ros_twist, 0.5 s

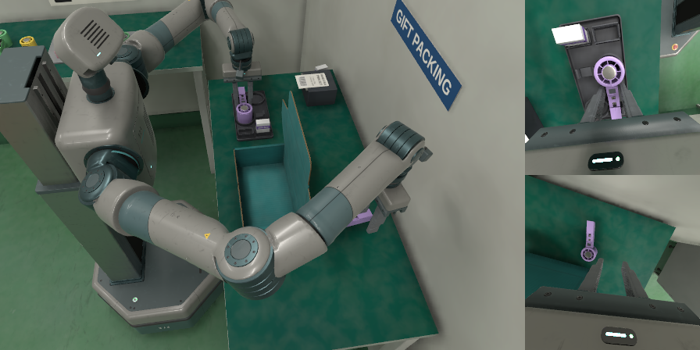R 668 -365 210, 0 -1 -100, 15 -99 1, 44. L 432 260 42, -1 0 -100, -100 1 1, 36. Base. Camera 360 -779 977, 8 60 -80, 99 -14 0

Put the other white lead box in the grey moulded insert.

right_twist: {linear: {x: 0.000, y: 0.000, z: 0.000}, angular: {x: 0.00, y: 0.00, z: 0.00}}
right_gripper: {position: 0.044}
left_twist: {linear: {x: 0.170, y: 0.079, z: 0.117}, angular: {x: 0.00, y: 0.00, z: 0.96}}
left_gripper: {position: 0.036}
cmd_vel: {linear: {x: 0.000, y: 0.000}, angular: {z: 0.000}}
